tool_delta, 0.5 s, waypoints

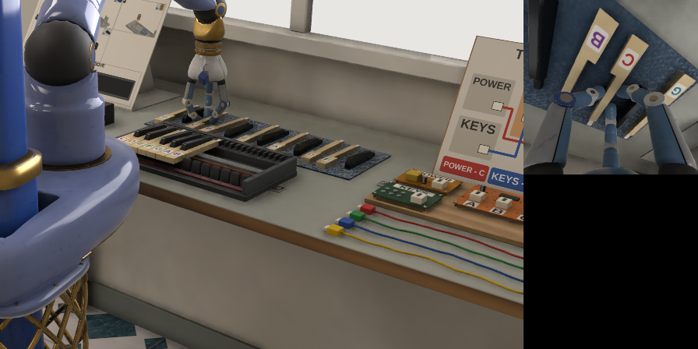R -96 592 1921, 0 100 1, -84 -1 54, 22, tips 0 -19 147, 16 9 147, -17 10 147. Base. Camera 611, 2 35 94, 100 -5 0

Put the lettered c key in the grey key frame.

R500500500500500500493t500501499i497499500m508495500 B500500500
